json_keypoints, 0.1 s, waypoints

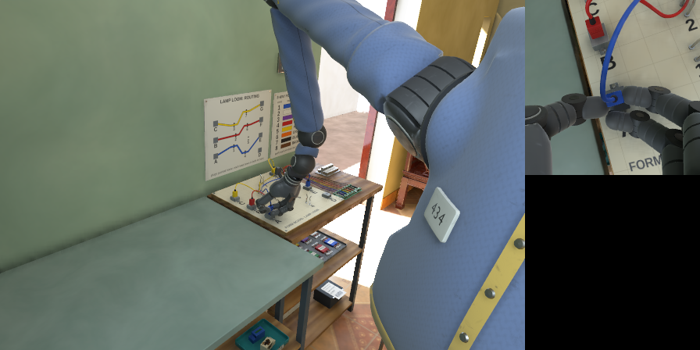R 245 -854 45, 32 -37 -87, -91 -37 -17, 3, tips 0 -15 159, 15 19 160, -15 3 158. Base. Camera 399 287 684, -10 -91 -40, -100 9 5
{"arm": {"points": [206.9, -809.4, 149.3, 255.4, -849.7, 46.6, 234.1, -858.4, 42.5], "thumb": [0.0, -14.9, 158.9], "index": [15.2, 18.6, 159.8], "middle": [-15.2, 3.4, 157.6]}, "base": [0.0, 0.0, 0.000]}

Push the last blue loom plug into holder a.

{"arm": {"points": [213.1, -817.6, 155.9, 253.1, -850.2, 47.1, 234.6, -857.3, 44.3], "thumb": [0.0, -10.3, 156.9], "index": [15.2, 11.9, 157.1], "middle": [-15.2, 4.4, 158.6]}, "base": [-0.1, -0.1, -0.001]}
